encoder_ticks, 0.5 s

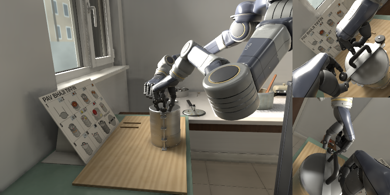R joints 45 66 -97 92 102 -36 -45, 471 -2 180, 10 33 -94, 24 91 35, 0, tips 21 44 81, 17 51 125, 6 43 74, -10 40 66, -22 39 60. L joints 43 61 -93 119 29 -83 62, 431 78 189, 1 1 -100, -98 20 -1, 18, tips 16 -24 124, 15 -70 126, 7 -45 69, -10 -42 62, -22 -40 56. Torso joints 634. Base. Camera 354 830 429, 18 -95 -25, -98 -18 -5
2560,2796,946,3100,3208,1640,1533,0,21,44,81,17,51,125,6,43,74,-10,40,66,-22,39,60,2532,2739,985,3400,2382,1100,2748,18,16,-24,124,15,-70,126,7,-45,69,-10,-42,62,-22,-40,56,634,0,0,2048

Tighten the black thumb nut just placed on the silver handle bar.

2552,2791,937,3087,3200,1641,1530,0,21,44,81,16,57,126,6,43,74,-10,40,66,-22,39,59,2532,2741,987,3398,2384,1101,2746,0,14,-42,121,17,-52,122,7,-45,69,-10,-42,62,-22,-40,56,634,0,0,2048
